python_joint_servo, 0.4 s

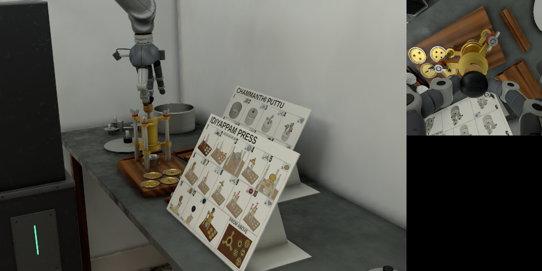R joints 46 22 -36 119 6 50 -74, 163 -443 1042, 0 -1 -100, 84 -54 1, 32, tips 0 -29 174, 30 94 177, 0 26 176, -30 103 173. Torso joints 844. Base. Camera -1524 175 1437, 86 -42 -29, -44 -90 -3
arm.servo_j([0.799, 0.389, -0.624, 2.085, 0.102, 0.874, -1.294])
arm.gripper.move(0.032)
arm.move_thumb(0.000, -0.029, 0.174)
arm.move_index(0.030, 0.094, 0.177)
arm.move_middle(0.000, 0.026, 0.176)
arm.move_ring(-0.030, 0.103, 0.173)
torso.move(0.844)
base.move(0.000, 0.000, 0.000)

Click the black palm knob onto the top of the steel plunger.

arm.servo_j([0.796, 0.387, -0.624, 2.087, 0.096, 0.880, -1.291])
arm.gripper.move(0.017)
arm.move_thumb(0.000, 0.003, 0.161)
arm.move_middle(0.000, -0.023, 0.149)
arm.move_ring(-0.030, 0.108, 0.169)
torso.move(0.842)
